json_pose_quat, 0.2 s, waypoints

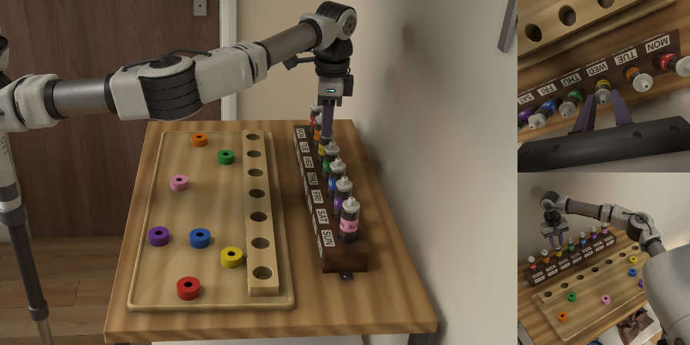R 815 304 129, 1 0 -100, -15 99 0, 26. Base. Camera 939 -804 696, -20 83 -53, 97 25 2
{"arm": {"position": [0.815, 0.304, 0.129], "rotation": [0.003, -0.074, 0.997, 0.001], "gripper": 0.026}, "base": [0.000, 0.000, 0.000]}

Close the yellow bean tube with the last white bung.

{"arm": {"position": [0.815, 0.304, 0.130], "gripper": 0.027}}
